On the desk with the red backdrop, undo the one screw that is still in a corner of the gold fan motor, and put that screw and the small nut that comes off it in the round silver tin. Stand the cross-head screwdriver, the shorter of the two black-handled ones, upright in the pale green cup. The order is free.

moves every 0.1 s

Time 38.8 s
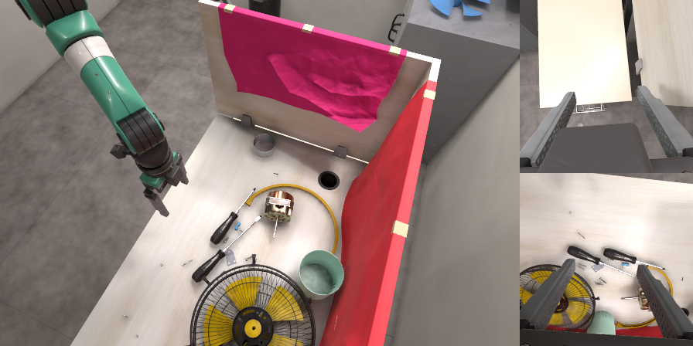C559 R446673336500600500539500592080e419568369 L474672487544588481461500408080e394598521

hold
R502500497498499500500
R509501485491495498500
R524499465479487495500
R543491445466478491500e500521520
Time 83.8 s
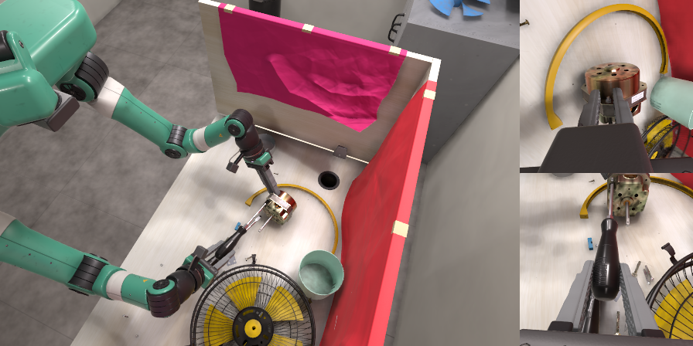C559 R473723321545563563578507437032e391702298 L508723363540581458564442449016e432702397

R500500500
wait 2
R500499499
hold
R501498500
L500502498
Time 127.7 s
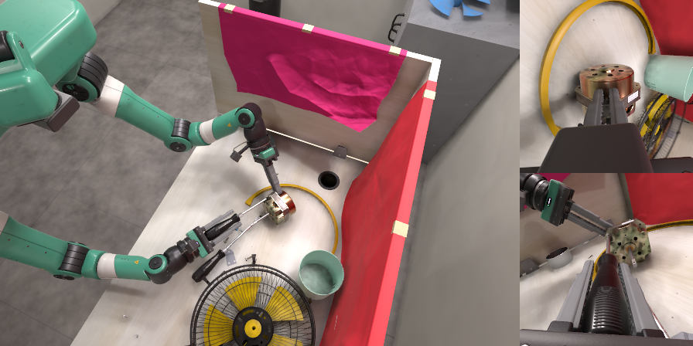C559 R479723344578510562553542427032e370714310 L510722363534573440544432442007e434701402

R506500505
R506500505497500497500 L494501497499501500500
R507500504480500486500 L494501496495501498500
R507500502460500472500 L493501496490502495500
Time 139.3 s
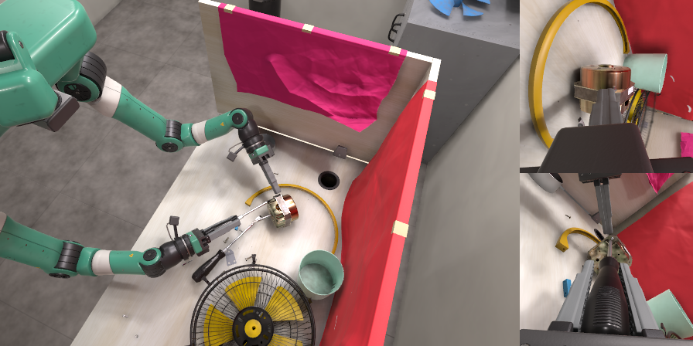C559 R479722342585510552541427445032e366715311 L510723364544550425531413461000e425707406

hold
hold
hold
hold
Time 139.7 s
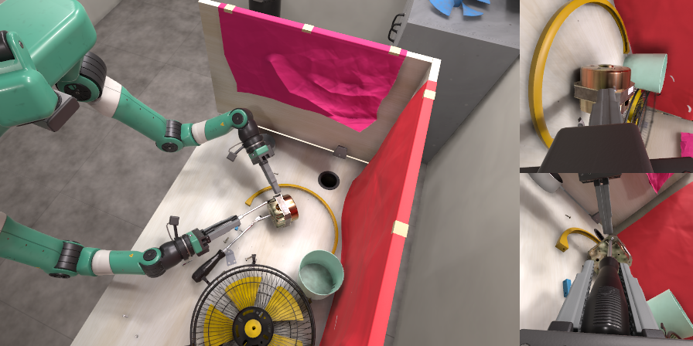C559 R479722342585510552541427445032e366715311 L510723364544550425531413461000e425707406

hold
hold
hold
hold
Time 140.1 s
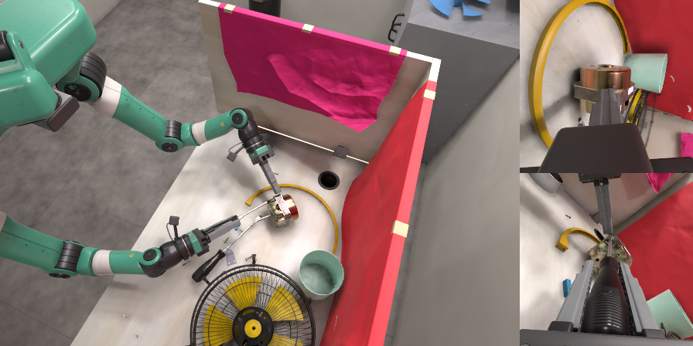C559 R479722342585510552541427445032e366715311 L510723364544550425531413461000e425707406

hold
hold
hold
hold
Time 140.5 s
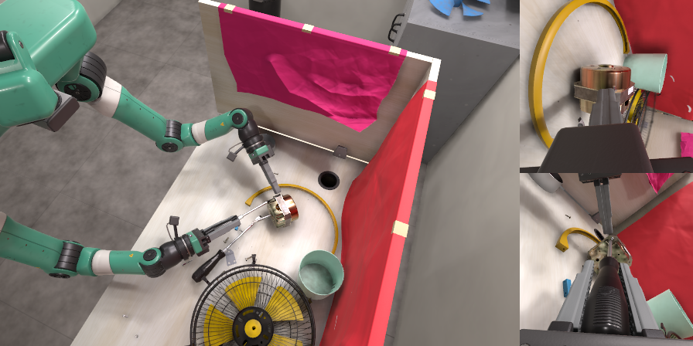C559 R479722342585510552541427445032e366715311 L510723364544550425531413461000e425707406

hold
hold
hold
hold
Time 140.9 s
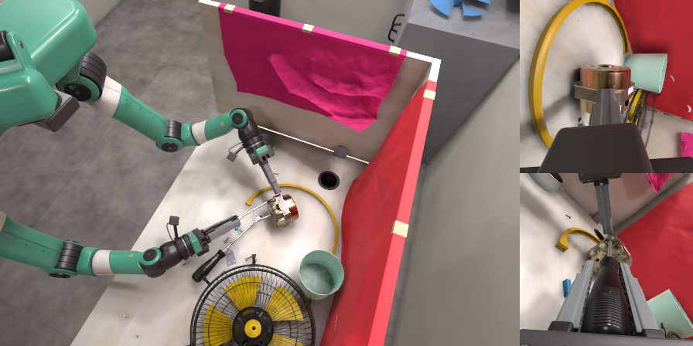C559 R479722342585510552541427445032e366715311 L510723364544550425531413461000e425707406

hold
hold
hold
hold
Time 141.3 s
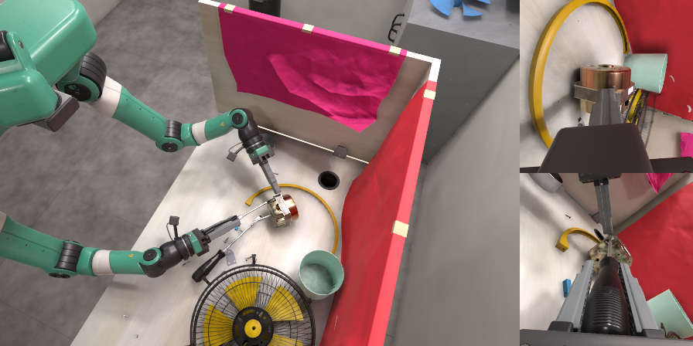C559 R479722342585510552541427445032e366715311 L510723364544550425531413461000e425707406

hold
hold
hold
hold
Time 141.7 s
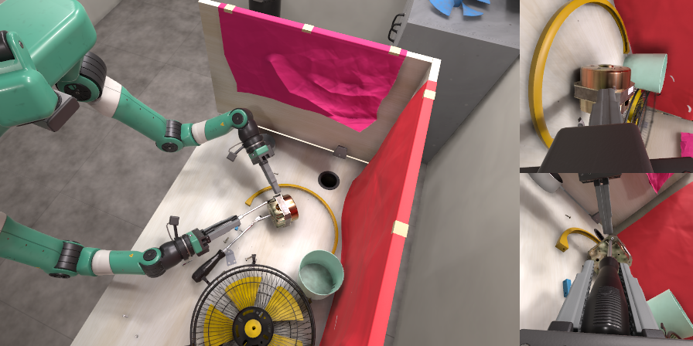C559 R479722342585510552541427445032e366715311 L510723364544550425531413461000e425707406

hold
hold
hold
hold
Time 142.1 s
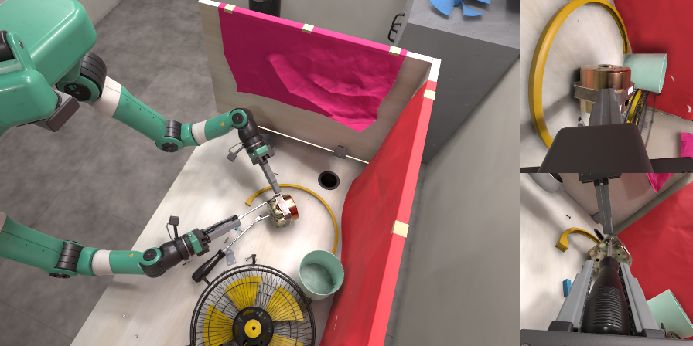C559 R479722342585510552541427445032e366715311 L510723364544550425531413461000e425707406

hold
hold
hold
hold
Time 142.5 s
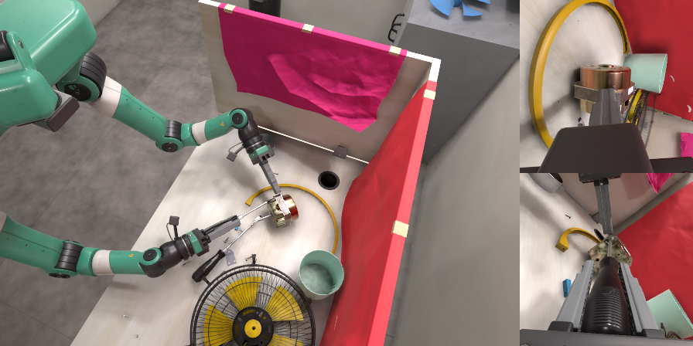C559 R479722342585510552541427445032e366715311 L510723364544550425531413461000e425707406

hold
hold
hold
hold
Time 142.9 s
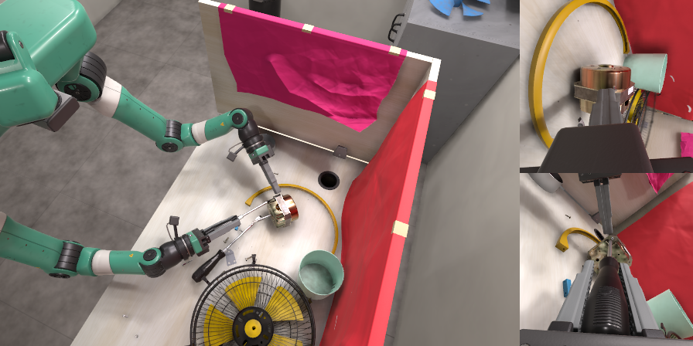C559 R479722342585510552541427445032e366715311 L510723364544550425531413461000e425707406

hold
hold
hold
hold
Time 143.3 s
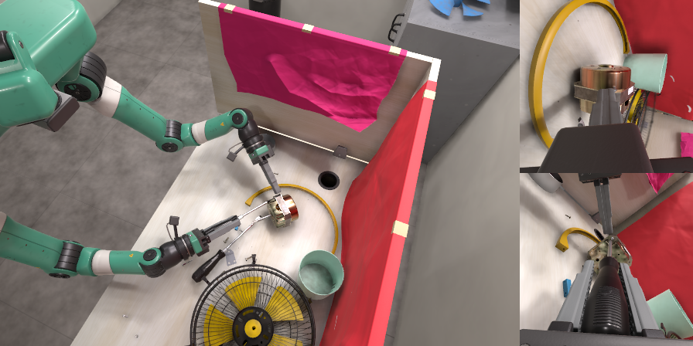C559 R479722342585510552541427445032e366715311 L510723364544550425531413461000e425707406

hold
hold
hold
hold
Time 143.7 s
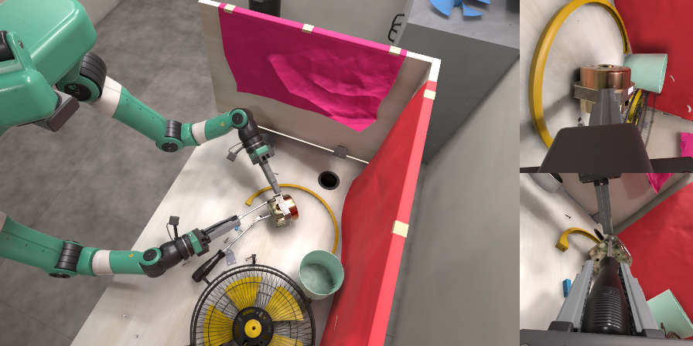C559 R479722342585510552541427445032e366715311 L510723364544550425531413461000e425707406

hold
hold
hold
hold
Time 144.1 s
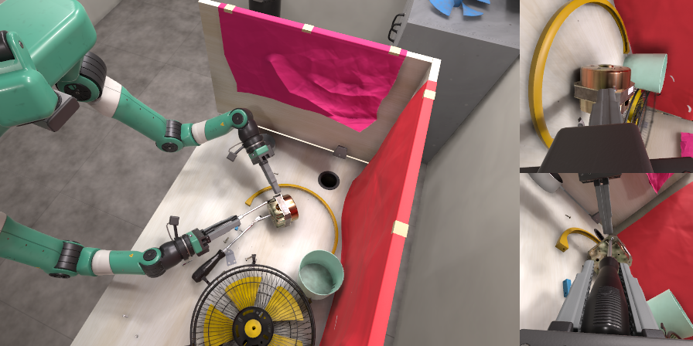C559 R479722342585510552541427445032e366715311 L510723364544550425531413461000e425707406

hold
hold
hold
hold
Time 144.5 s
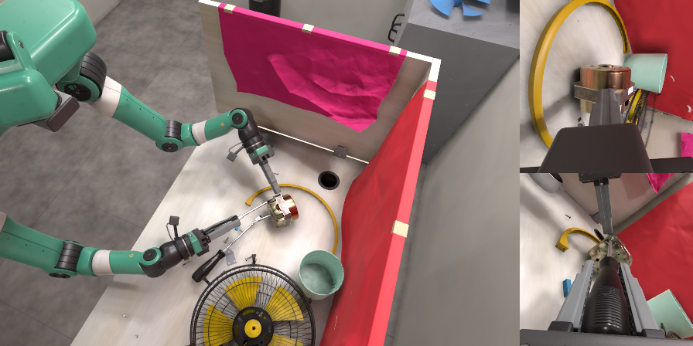C559 R479722342585510552541427445032e366715311 L510723364544550425531413461000e425707406

hold
hold
hold
hold
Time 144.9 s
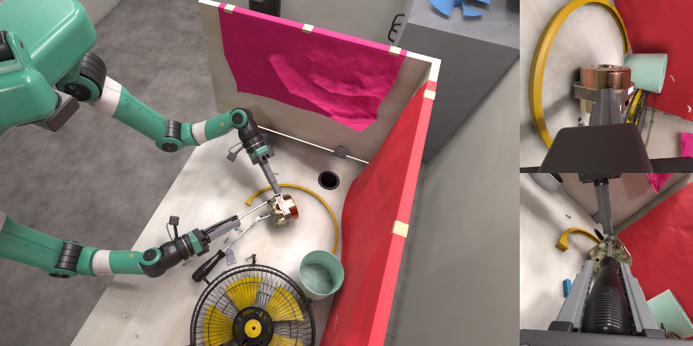C559 R479722342585510552541427445032e366715311 L510723364544550425531413461000e425707406

hold
hold
hold
hold
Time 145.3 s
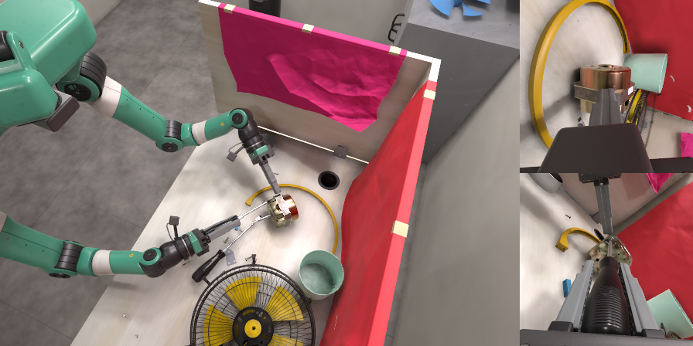C559 R479722342585510552541427445032e366715311 L510723364544550425531413461000e425707406

hold
hold
hold
hold
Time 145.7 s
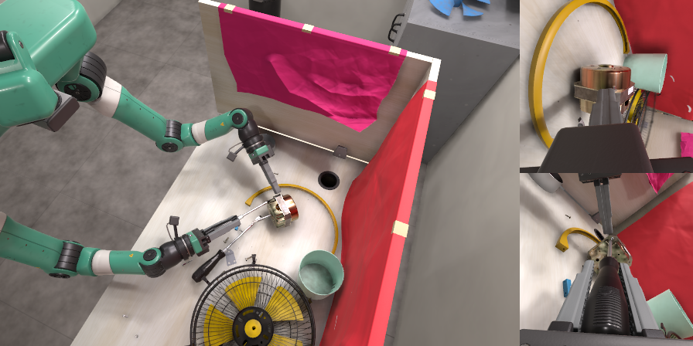C559 R479722342585510552541427445032e366715311 L510723364544550425531413461000e425707406

hold
hold
hold
hold
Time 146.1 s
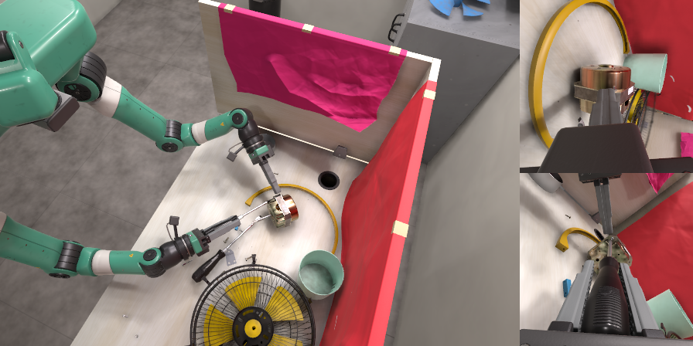C559 R479722342585510552541427445032e366715311 L510723364544550425531413461000e425707406

hold
hold
hold
hold
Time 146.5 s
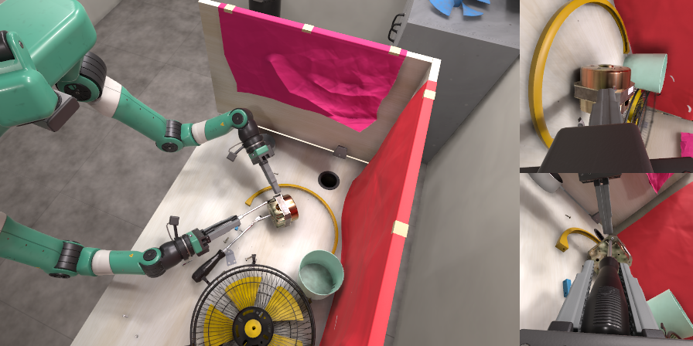C559 R479722342585510552541427445032e366715311 L510723364544550425531413461000e425707406

hold
hold
hold
hold
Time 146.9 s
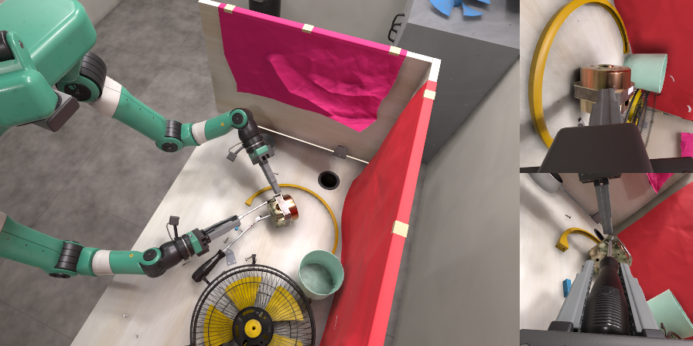C559 R479722342585510552541427445032e366715311 L510723364544550425531413461000e425707406

hold
hold
hold
hold
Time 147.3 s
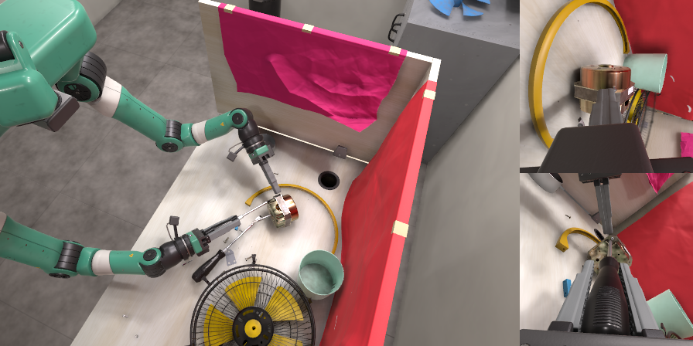C559 R479722342585510552541427445032e366715311 L510723364544550425531413461000e425707406

hold
hold
hold
hold
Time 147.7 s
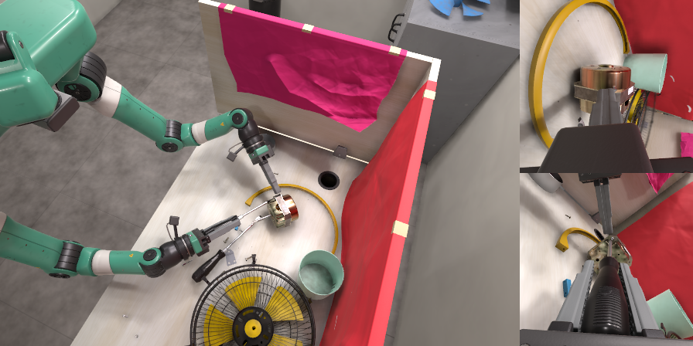C559 R479722342585510552541427445032e366715311 L510723364544550425531413461000e425707406

hold
hold
hold
hold
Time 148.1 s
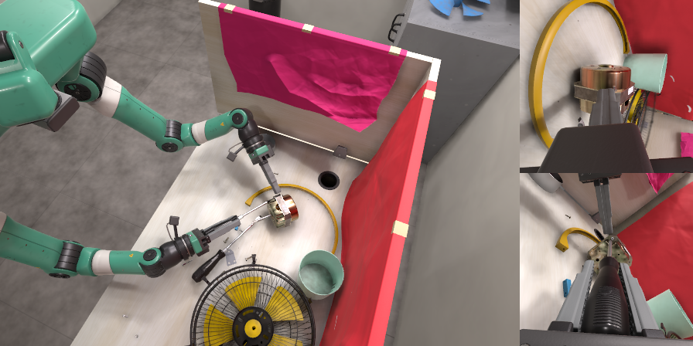C559 R479722342585510552541427445032e366715311 L510723364544550425531413461000e425707406

hold
hold
hold
hold
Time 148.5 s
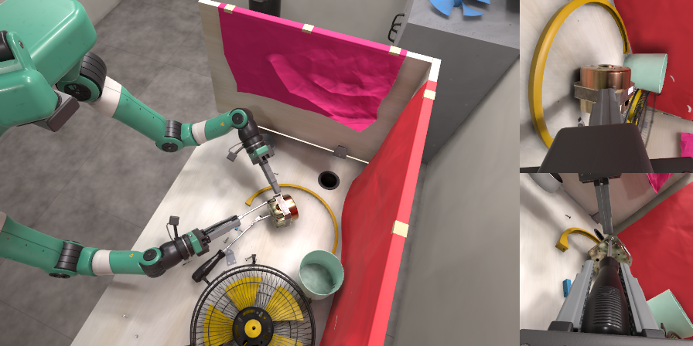C559 R479722342585510552541427445032e366715311 L510723364544550425531413461000e425707406

hold
hold
hold
hold
